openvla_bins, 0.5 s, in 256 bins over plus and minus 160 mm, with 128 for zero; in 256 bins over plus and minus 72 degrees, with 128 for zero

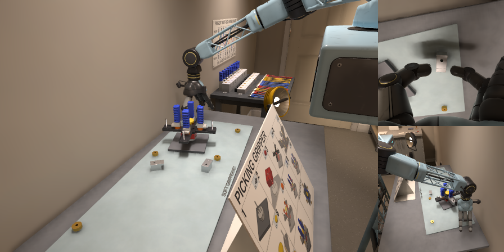R 28 -59 1168, 2 90 43, 61 -35 71, 38, tips 0 -32 158, 30 124 158, 0 29 160, -30 117 163. Camera 505, -4 -90 -43

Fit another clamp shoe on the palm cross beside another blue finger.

128 148 139 128 128 128 63 128 128 128 128 128 128 128 128 128 128 128 128
